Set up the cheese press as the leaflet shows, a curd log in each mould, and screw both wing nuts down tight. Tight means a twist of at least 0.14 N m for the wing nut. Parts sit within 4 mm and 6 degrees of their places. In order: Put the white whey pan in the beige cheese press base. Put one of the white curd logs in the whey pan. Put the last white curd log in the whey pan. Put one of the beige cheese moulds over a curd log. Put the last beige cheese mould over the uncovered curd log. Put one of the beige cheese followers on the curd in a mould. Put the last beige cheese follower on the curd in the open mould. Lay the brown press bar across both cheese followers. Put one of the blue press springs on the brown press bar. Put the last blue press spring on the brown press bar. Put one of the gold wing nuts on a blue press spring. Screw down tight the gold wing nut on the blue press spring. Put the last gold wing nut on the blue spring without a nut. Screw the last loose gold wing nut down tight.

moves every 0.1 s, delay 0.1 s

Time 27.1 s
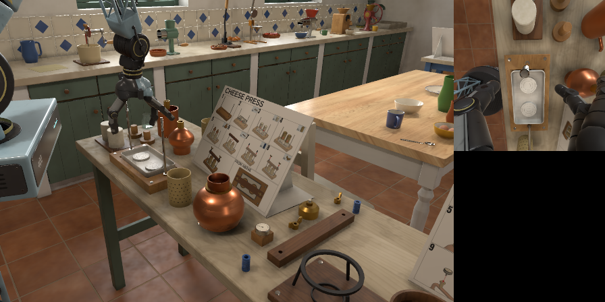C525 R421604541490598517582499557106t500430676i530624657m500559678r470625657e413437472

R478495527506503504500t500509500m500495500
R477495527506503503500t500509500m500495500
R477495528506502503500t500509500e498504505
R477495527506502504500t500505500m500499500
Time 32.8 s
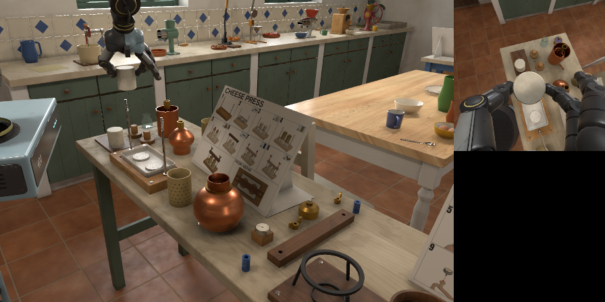C525 R423561536481583553594499535053t500460676i530595676m500537678r470599675e426418423

R516531480
R507536490
R503538496500501500500
R502538497
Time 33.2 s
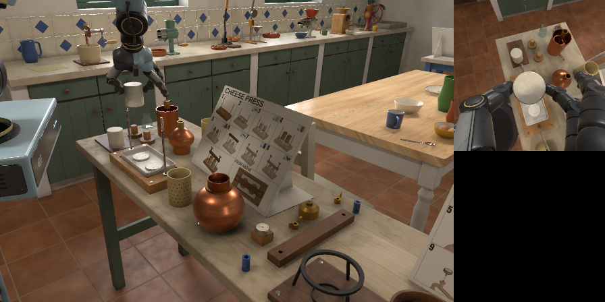C525 R428576530481583553594500533053t500460676i530595676m500537678r470599675e447428423

R500537498500502500500
R499537500e546538511
R500540500e541540515
R500542499500501500500e538541518
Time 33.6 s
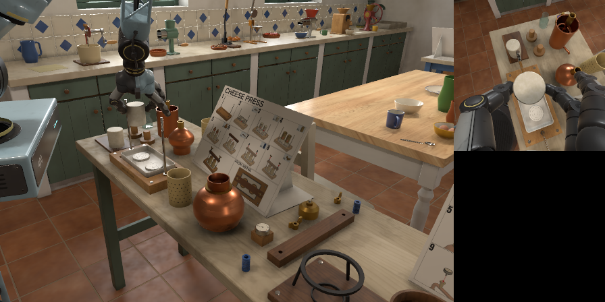C525 R428593530482583553595500532053t500460676i530595676m500537678r470599675e467444428

R499545499500502500500e536544520
R499546500e535548519
R499538499500502499500
R500526499
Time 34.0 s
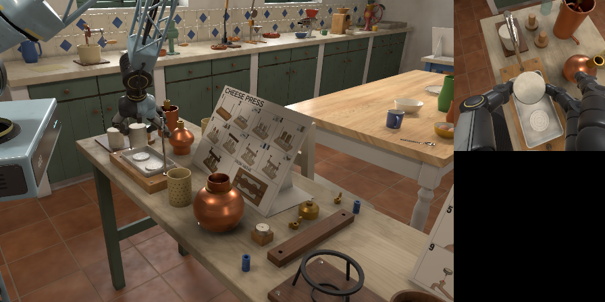C525 R428612530483583554595500530053t500460676i530595676m500537678r470599675e482463436

R499513498
R500505499
hold
hold
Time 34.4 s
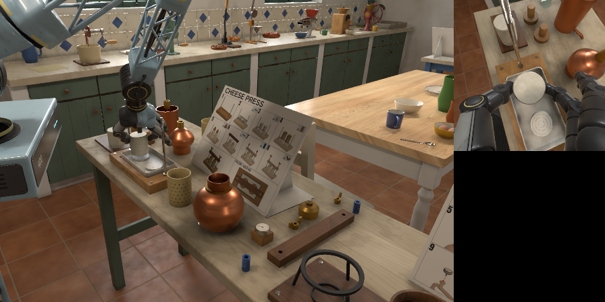C525 R428615530484583554596500529053t500460676i530595676m500537678r470599675e484468437

hold
R501503499500500501500
R502507499
R502508499
R501507499
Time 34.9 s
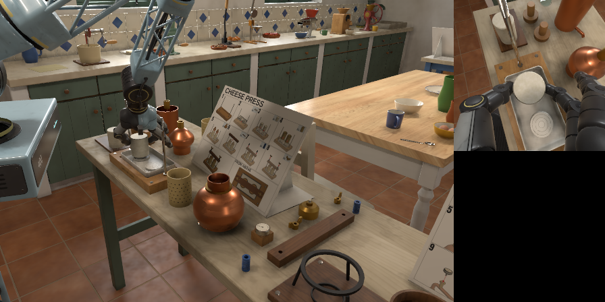C525 R428618530483583554596501529053t500460676i530595676m500537678r470599675e486471437

hold
hold
hold
R500501500
hold
